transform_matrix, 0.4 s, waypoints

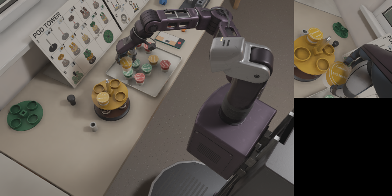R 513 -88 207, 1 0 -100, 64 76 1, 25, tips 12 13 104, 13 64 105, 6 37 53, -8 34 48, -18 34 44. Base. Camera -1 396 999, 36 -42 -83, -77 -64 0
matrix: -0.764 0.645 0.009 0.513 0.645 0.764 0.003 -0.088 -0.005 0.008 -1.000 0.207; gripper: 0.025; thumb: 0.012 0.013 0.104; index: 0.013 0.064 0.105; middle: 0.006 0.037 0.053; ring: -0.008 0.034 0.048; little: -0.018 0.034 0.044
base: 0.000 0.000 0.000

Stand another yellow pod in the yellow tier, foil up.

matrix: -0.741 0.672 0.009 0.471 0.672 0.741 0.013 -0.006 0.002 0.016 -1.000 0.237; gripper: 0.010; thumb: 0.014 0.024 0.103; index: 0.014 0.054 0.104; ring: -0.008 0.035 0.047; little: -0.018 0.035 0.044
